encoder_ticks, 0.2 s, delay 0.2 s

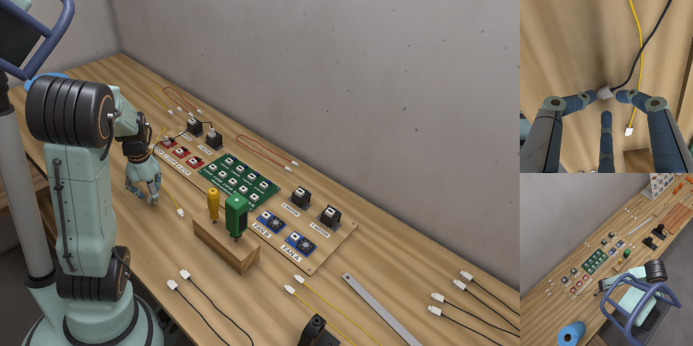R joints -44 -6 134 -13 44 93, 215 205 896, 2 -1 -100, 77 -64 3, 33, tips 0 -25 146, 21 12 146, -21 12 146. Torso joints 153. Base. Camera -105 -507 1679, 55 48 -69, 68 -73 4
1542,1985,3567,1895,2550,3110,33,0,-25,146,21,12,146,-21,12,146,153,0,0,2048

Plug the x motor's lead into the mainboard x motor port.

1544,1996,3510,1923,2643,2998,26,0,-19,145,16,9,144,-15,9,144,153,0,0,2048
